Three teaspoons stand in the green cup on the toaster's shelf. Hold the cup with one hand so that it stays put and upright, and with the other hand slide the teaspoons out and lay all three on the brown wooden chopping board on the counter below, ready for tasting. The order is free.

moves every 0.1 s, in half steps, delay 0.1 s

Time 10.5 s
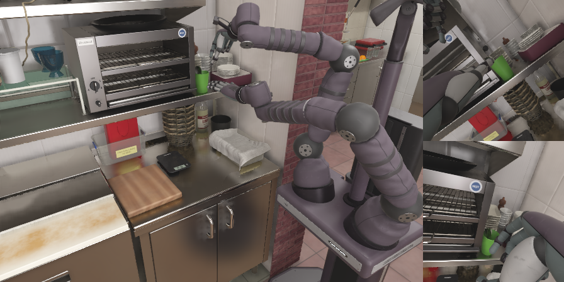C528 R499570558456588518494477597023t515514640i515569640m507535580r491533570l478532563e614562517 L514619546473584547542554427031t561381583i527341610m504330616r482339611l459364596e589577420

R484528572497536523500 L484520579512512512500e401600526
R486532575497534523500 L488518579512508509500e410604528
R488536582497534523500 L496516579516504507500e417606533
R490538585500534523500 L502512578516500504500e426606539
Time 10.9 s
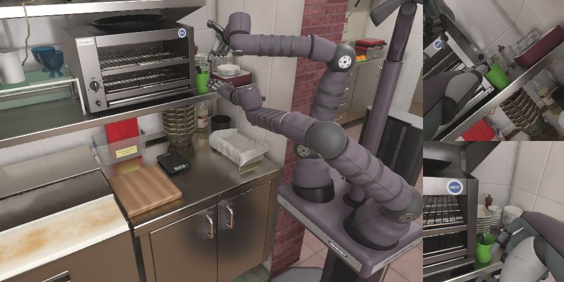C528 R495574570449582526516479597023t515514640i515569640m507535580r491533570l478532563e610561514 L511622559471580553534560428031t561381583i527341610m504330616r482339611l459364596e573592424

R492542588499534522500 L505510576518496503500e435606543
R493544590499534522500 L508506569521490499500e444604547
R495548594497534523500 L509504562522486498500
R498552594499532522500 L506502554525480495500
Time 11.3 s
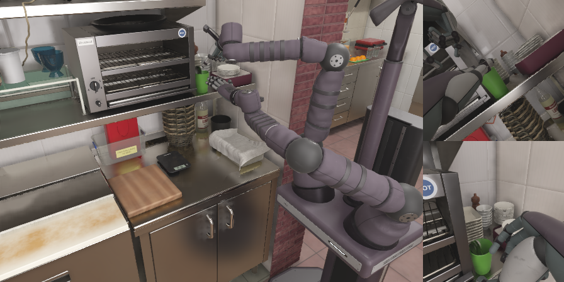C528 R493581585445576535536483592023t515514640i515569640m507535580r491533570l478532563e605560514 L511624571469574559535567435031t561381583i527341610m504330616r482339611l459364596e563608431

R502550590498530520500 L502502543525478492500
R504544574500524516500 L498504529522480490500
R506532554500518512500 L496504516516484491500
R506518529 L497502506510490494500
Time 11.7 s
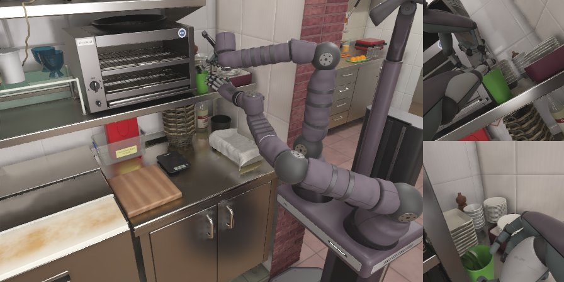C528 R492589599444571543551489585023t515514640i515569640m507535580r491533570l478532563e598560516 L510624579465568565545573448031t561381583i527341610m504330616r482339611l459364596e557622438

R505506513500506504500
hold
hold
hold
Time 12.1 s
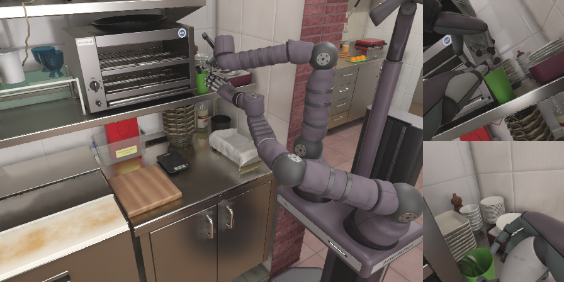C528 R492590602444569545554490583023t515514640i515569640m507535580r491533570l478532563e596560517 L510624579464566566548573452031t561381583i527341610m504330616r482339611l459364596e556626439

hold
R503498498
L504498500
R505496497 L506496499
R507496496
L506496499
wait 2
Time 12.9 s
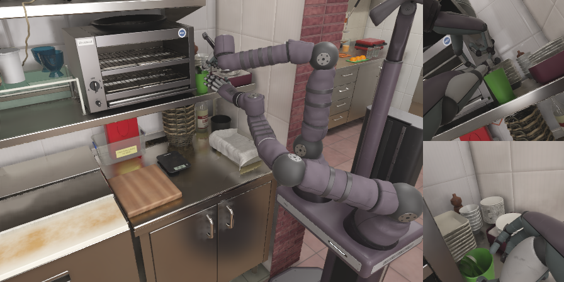C528 R492590602444569545554490583023t515514640i515569640m507535580r491533570l478532563e596560517 L510624579464566566548573452031t561381583i527341610m504330616r482339611l459364596e556626439

L503498501
L502498511500494500500
L499496526500490500500
L495494542500484500500
L493492555500480500500
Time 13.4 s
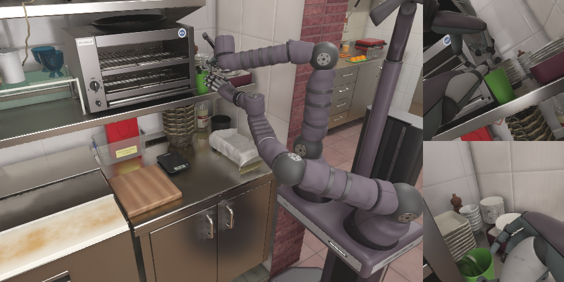C528 R493590601444569545554490583023t515514640i515569640m507535580r491533570l478532563e597560517 L510624580463566565549573453031t561381583i527341610m504330616r482339611l459364596e557626441

L490492562500478500500
L490494562501478502500
L491496556501480502500
L491498547501482502500
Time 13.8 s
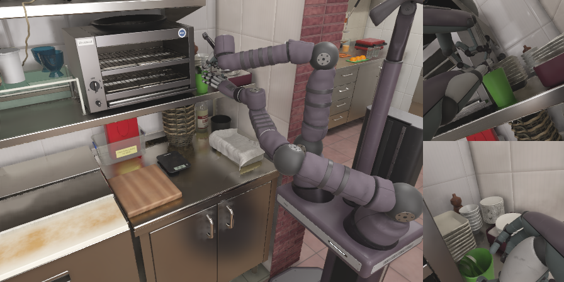C528 R493590602444569545554490583023t515514640i515569640m507535580r491533570l478532563e597560517 L508623588458567561554573458031t561381583i527341610m504330616r482339611l459364596e560625454

L493500539500486500500
L495500531500488500500
L499504522
L499506514501494502500
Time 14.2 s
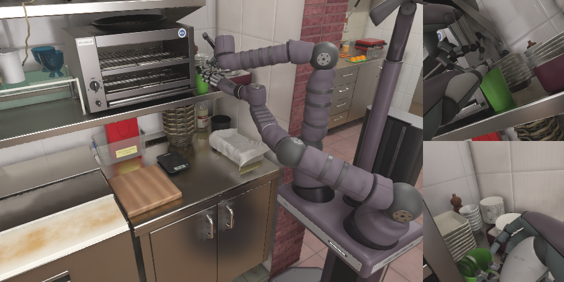C528 R493590602444569545554490583023t515514640i515569640m507535580r491533570l478532563e597560516 L505623597452567557558573464031t561381583i527341610m504330616r482339611l459364596e564625465

L500508507
L499508503
hold
hold
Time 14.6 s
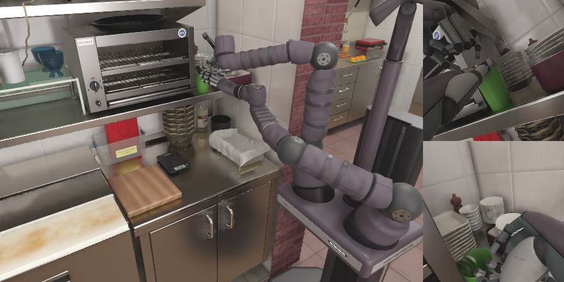C528 R493590602444569545554490583023t515514640i515569640m507535580r491533570l478532563e597560516 L505625598450566555558573465031t561381583i527341610m504330616r482339611l459364596e565626468

L503500498i500499498
Lm501500501
Li500501500m501501501
Lm501501501
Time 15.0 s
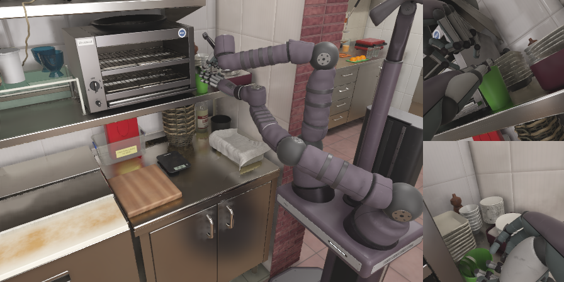C528 R493590602444569545554490583023t515514640i515569640m507535580r491533570l478532563e597560516 L505625599450566556558573465032t561381583i527340609m504329616r482339611l459364596e565626468

Li500501501m500501501
R501498502 Li500501502
R494502510499496498500
R487506522498490497500 L503500498
R478512529497488495500
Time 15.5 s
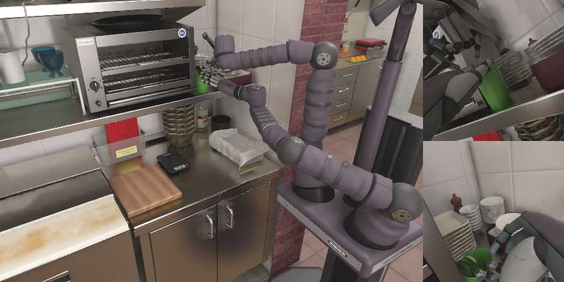C528 R492590602444569545554490584023t515514640i515569640m507535580r491533570l478532563e596560517 L505625598450566556558574465032t561381583i527340610m504329616r482339611l459364596e565626468

R473514532495488496500
R471516529
R473518525 L502500499
R478514518
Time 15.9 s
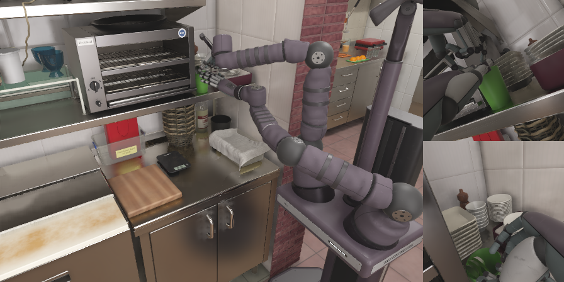C528 R488593607443572540549491587023t515514640i515569640m507535580r491533570l478532563e593560521 L505625598450566556558574466032t561381583i527340610m504329616r482339611l459364596e565626467

R484512512
hold
R497502502
Li500502502m500501502
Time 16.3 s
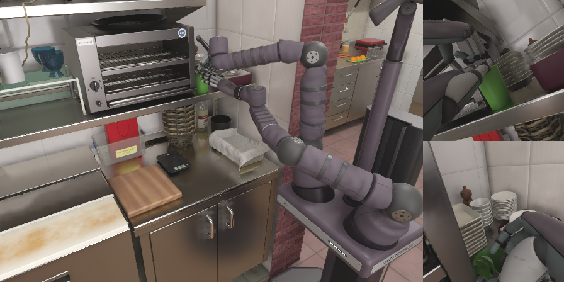C528 R485595609443572539548491587023t515514640i515569640m507535580r491533570l478532563e590560524 L505625599450566556558574466032t561381583i527340609m504329616r482339611l459364596e565626467

hold
hold
Rt500511500i500490500 Lm499500500
Rt500509499i501492498m500500499r500500499l500500499
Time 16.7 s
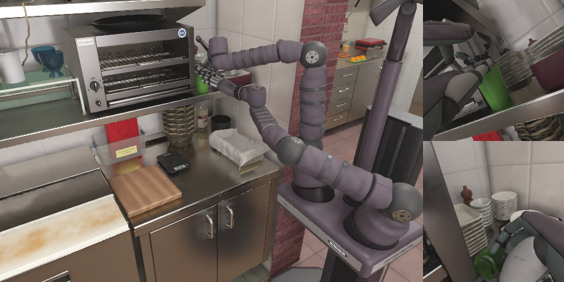C528 R484595609443572539548491587023t515514640i515569640m507535580r491533570l478532563e590560524 L505625598449566556558574466032t561381583i527341610m504329616r482339611l459364596e565626467

Rt502522495i503480493m500500496r500500496l500500497
Rt504535489i504470486
Rt505536487i504470485m500500496r500500496l500500497
Rt503533488i502469485m500500496r500501496l500501497
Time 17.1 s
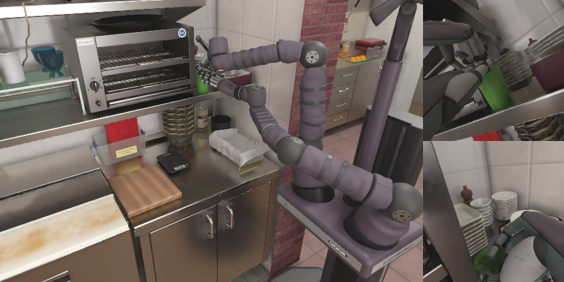C528 R484596609443572539548491587006t515525638i517558638m507535577r491533567l478532560e590560524 L505625598450566556558574466032t561381583i527340609m504328615r482339611l459364596e565626467

Rt504533488m500500496l500501497 Lm500501500
Rt504531489i503471486m500500496r500501497l500501497
Rt504527491i501475488m500500496r500501497l500501497
Rt505522493i500479491m500500496r500501497l500501497 Lm501502502
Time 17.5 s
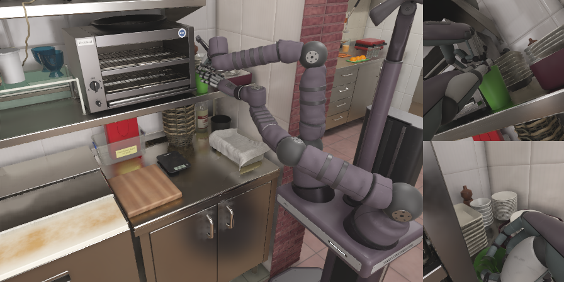C528 R484596609443572539548491587006t513526639i518558639m507535572r491534562l478533557e590560524 L505625599450566556558574466032t561381583i527340609m504329615r482339611l459364596e565626467

Rt505519495i501482493m500501496r500501497l500501497 Li500502503m501503503
Rt503500501i501502503m500500508r500499507l500499506
Lm500503503
Rr500499507l500499507 Li500501501m500503504
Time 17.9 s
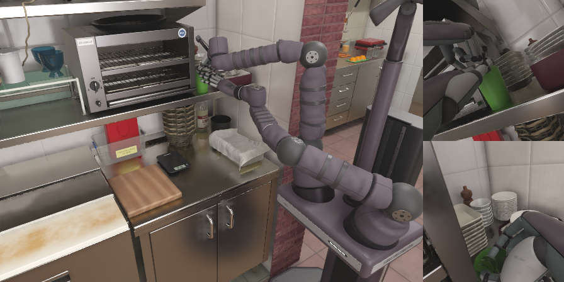C528 R484595609443572539548491587008t514524639i515558639m507535569r491534561l478534555e590560524 L505625598449566556558574466031t561381583i527340610m505330616r482339611l459364596e565626467

Rt502502500m500500505r500499505l500499504 Lm500503504
Rt501502500m500500503l500499502 Li499501500
Rt500503499i500496499 Li499502501m499502502
Rt500508498i501491497m500500499r500500499l500500499 Li499502502m499501502
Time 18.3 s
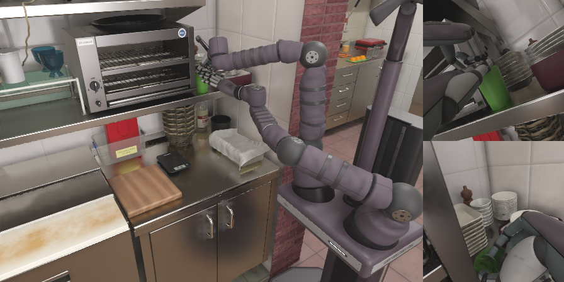C528 R484596609443572539548491587009t516524640i515561641m507535578r491533569l478532562e590560524 L505625598449566556558574466031t561381583i527340610m505330617r482339611l459364596e565626467

Rt500513497i501486495m500500496r500500496l500500497 Li499502503
Rt501518495i502482493 Li500503503m500502502
Rt502519495i503481493m500500496r500500496l500500497 Li500502502
Rt502518495i503482493m500500496r500501496l500501497
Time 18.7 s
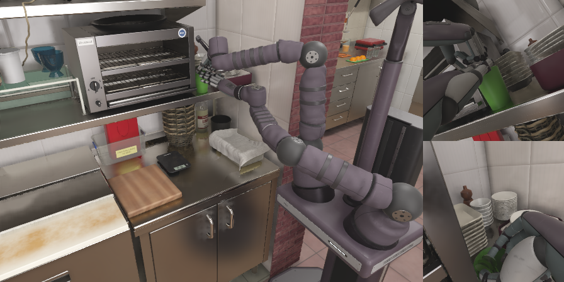C528 R484596609443572539548491587007t515525640i515559641m507535576r491533567l478532560e590560524 L505625599449566556558574466031t561381583i527341610m504329617r482339611l459364596e565626467

Rm500500496l500501497 Li500502503m500501501
Rt502517495i501483493m500500496r500501497l500501497 Li500502503
Rt502517496m500500496r500501497l500501497 Li500502502
R502492499t502516496m500500496r500501497l500501497
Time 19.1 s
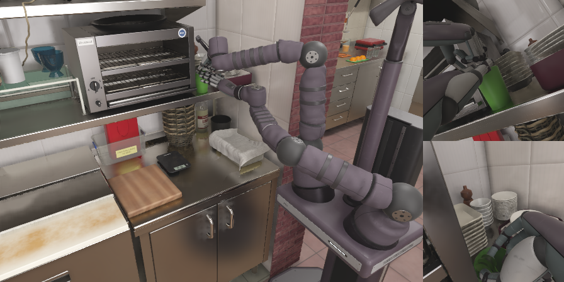C528 R484596609443572539548491587006t515526639i516559641m507535571r491534563l478533556e590560524 L505625598449566556558574466031t561382583i527341610m504330616r482339611l459364596e565626467

R502484499m500501497r500501497l500501497
R502470499t502516496i502485494m500502498r500501497
R503458498t502515496r500502498l499501499 Lm500501501
R504444500t502514497i502486495m500502499l499502499 L503498498i499502503
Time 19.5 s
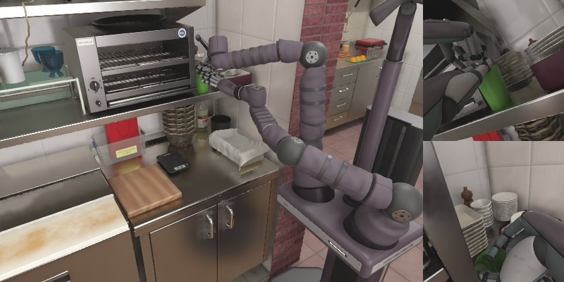C528 R484594610443572539548491587007t515526640i515559641m507536566r491535559l478534553e589560524 L505625599449566556558574466031t561382583i527341610m504330616r482339611l459364596e565626467

R504430500
R503418501
R504410500 Li500502502
R504408500i501487495
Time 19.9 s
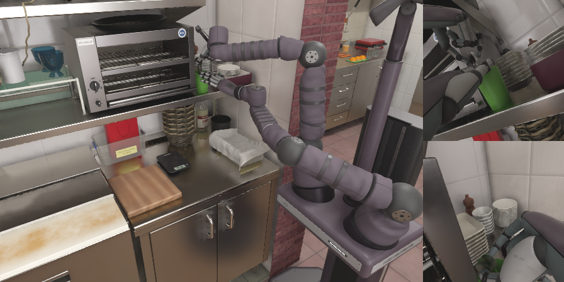C528 R484584610443572539548491587008t515525640i515559641m507538565r491537558l477536552e589561525 L505625598449566556558574466031t561382583i527341610m504330616r482339611l459364596e565626467

R504412500t501513496
R506424494t501513497
R508442486
R509460481t501514496
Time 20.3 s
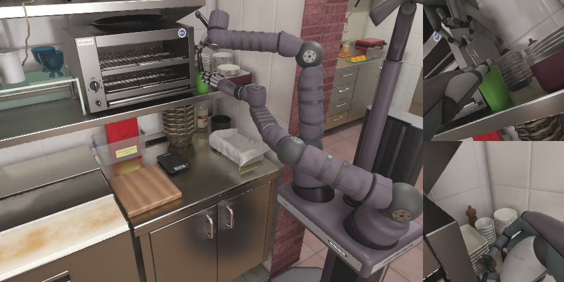C528 R485571610443572539548491587008t515525640i515559641m507538565r491537558l477536552e587561528 L505625598450566556558574466031t561382583i527341610m504330616r482339611l459364596e565626467

Ri502486495
Lm500500501
Rt501515497
Rt501516496i502484494 Li500501501
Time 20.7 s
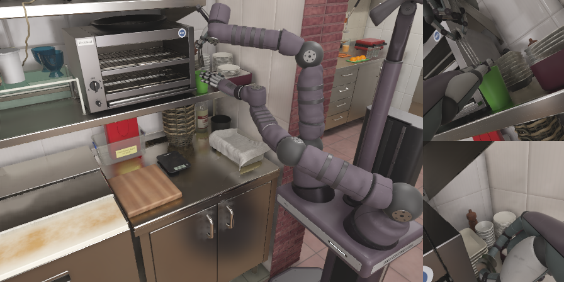C528 R485566608443572539548491587008t515525639i515559641m507538565r491537558l477536552e587561528 L505625598450566556558574466031t561382583i527341610m504329616r482339611l459364596e565626467

Lm500499499
Ri503485494 Lm500500499
Rt501515496i503486495 L502494499m500500499
R504498495i502486495 L503488498i499501502m500501500
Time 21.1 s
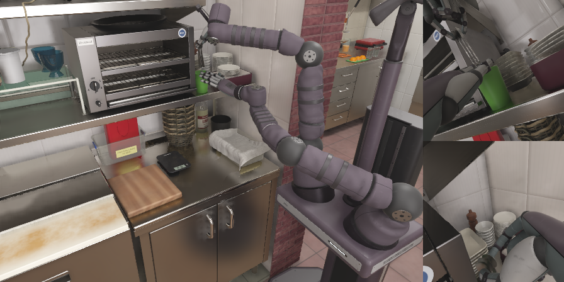C528 R485566608443572539548491587008t515525639i515559641m507538565r491537558l477536552e587561528 L505625598450566556558574466032t561382583i527341610m504328616r482339611l459364596e565626467

R505498492 L507484496
R506498487500498500500t501516496i501485494 L510484489i500501501
R506496483 L518488480i500500499
R507496477499498498500t501515496 L524496470
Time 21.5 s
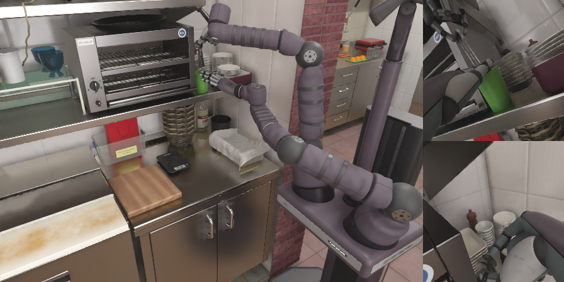C528 R485566607443572539548491587008t515526639i515559641m507538565r491537558l477536552e588561527 L505624598450566556558573465031t561382583i526342612m504329616r482339611l459364596e565625467

R508496470499498498500i502486495 L535506456500500496500i500499498
R510496462498496497500 L543514442499500494500
R512496449496494498500t500514497 L538522419498498489500
R515494435495494496500 L526530399497494488500e470500406
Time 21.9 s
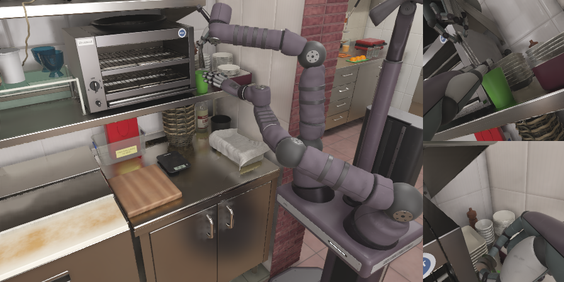C528 R486566603443573538547491588008t515526639i514559641m507538565r491537558l477536552e589561526 L509624593451567556559573465031t561382583i527341610m504329616r482339611l459364596e562624460

R517496415494492494500 L501532379497490488500e470506394
R518498397493490492500i502487495 L477530370497486488500e475506391
R513510381490486492500t501513497 L459528364497484488500e481508388
R505526374489484490500i502488496 L449526363498484485500e487508392
